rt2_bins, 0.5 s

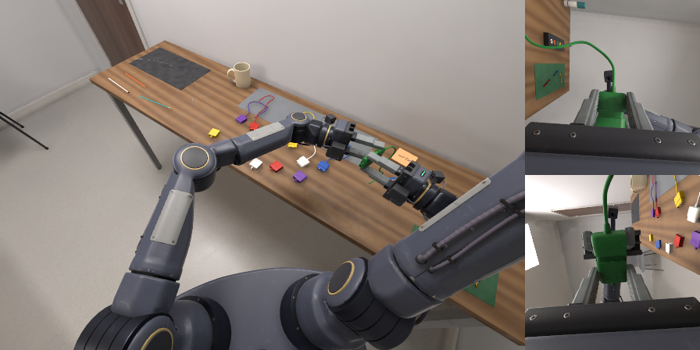R 356 -343 242, 80 60 0, 0 1 -100, 38. L 390 -376 242, -55 -84 0, 1 0 100, 38. Camera 44 -14 709, 56 -9 -82, -16 -99 0

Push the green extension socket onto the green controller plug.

0 131 123 128 128 128 121 192 123 137 128 128 128 123 193
